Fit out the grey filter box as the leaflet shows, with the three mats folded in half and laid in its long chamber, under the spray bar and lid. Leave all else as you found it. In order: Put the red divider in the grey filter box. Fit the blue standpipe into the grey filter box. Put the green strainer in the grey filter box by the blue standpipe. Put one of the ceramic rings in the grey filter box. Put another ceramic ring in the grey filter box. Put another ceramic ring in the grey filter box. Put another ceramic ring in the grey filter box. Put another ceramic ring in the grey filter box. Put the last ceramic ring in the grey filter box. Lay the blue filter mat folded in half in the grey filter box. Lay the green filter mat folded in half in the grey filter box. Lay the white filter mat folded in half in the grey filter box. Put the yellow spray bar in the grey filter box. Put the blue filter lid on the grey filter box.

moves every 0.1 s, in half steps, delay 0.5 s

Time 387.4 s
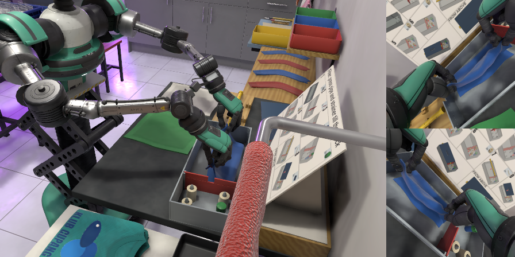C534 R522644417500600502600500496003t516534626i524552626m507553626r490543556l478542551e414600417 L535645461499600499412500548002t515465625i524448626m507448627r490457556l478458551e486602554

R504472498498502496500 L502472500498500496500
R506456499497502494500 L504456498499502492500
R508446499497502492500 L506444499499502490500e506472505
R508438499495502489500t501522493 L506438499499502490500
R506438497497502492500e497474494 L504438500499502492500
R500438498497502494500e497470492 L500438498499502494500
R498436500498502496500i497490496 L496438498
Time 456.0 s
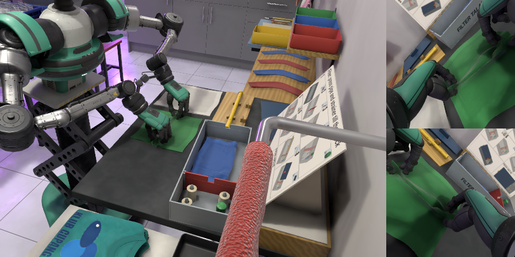C534 R477662466502600500599498486019t515522625i524555626m507557626r490540566l478539560e391615410 L492663509501600499414501550010t514471625i525448626m507445626r490460566l479461560e480604607

Rt502522494i498494497m499489495 Lt502481494i498508497r500500497l501500497
Rt501521494i498493497m499491496r500500497l501500497 Lt502482494i498509497m499509496r500500497
R498502498r500500497 Lt502482494m498509496r500500497l501499498
R498502498m499491496r500500497l500500498 Lr500500497l501500498
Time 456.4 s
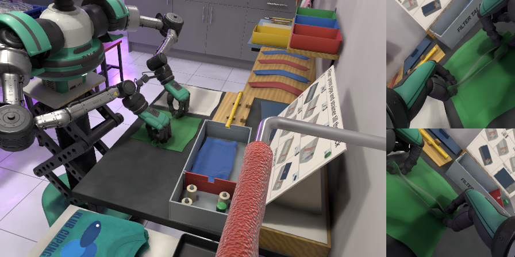C534 R477662466502600500599498486014t515522625i524548625m506555626r490540566l478539560e391615410 L492663509501600499414502550006t515471625i524451625m507448626r490460566l479461560e480604607

R498504498t501521494i498493497r500500497l500500498 Lt501480494i496509497m498510496r500500497l500500498
Rm498490496r500500497l500500498 Ll500500498
Rl500501498 L500506502m499510495r500499497l500500498
Ri497493497r500501498l500501498 Li498509496l500499498
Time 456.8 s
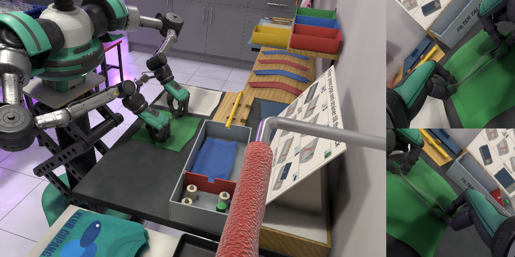C534 R477662466501600500599499486005t516528624i523546624m507549625r490540562l479539556e391615410 L492663509501600499414501550002t515468624i524452625m507449625r490460561l479460556e480604607

Lm498510495l500499498
Ri497493497r500501498l500501499 Lt502479493r499499499
Rl500501499 Lm498511495l500499499
Rr499501499 Lr499498499
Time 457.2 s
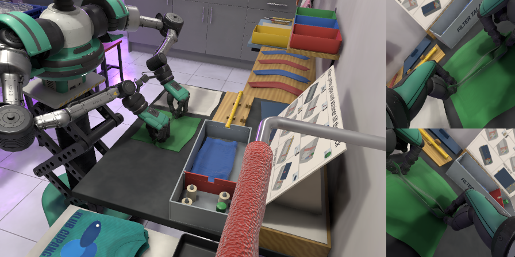C534 R477662466502600500599499486005t516528624i524546624m506549625r490540559l479539554e391615410 L492663509501600499414502550002t515468625i523452625m507450626r491460559l479460554e480604607

Rl500501499
R498502496r499502499 L498502502
R498500496 L498498502
R498496496 L498494502
R498494498 L500492502t501478493
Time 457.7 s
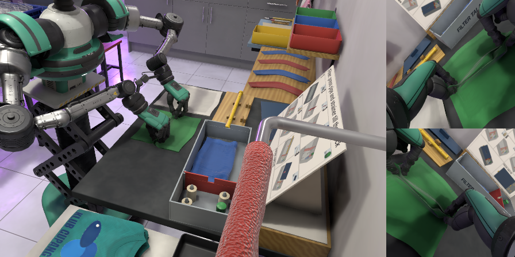C534 R477662466502600500599498486005t515528624i523546624m505548625r490541556l478541551e391615410 L492663509501600499413502550001t515468625i525454624m508451626r490458556l478458551e480604606

R498490498t501521494 L500490500500502500500
R500488498 L500488500
R500484498 L500486500
R500482500t501521494 L500484500
R500478500 L500478500
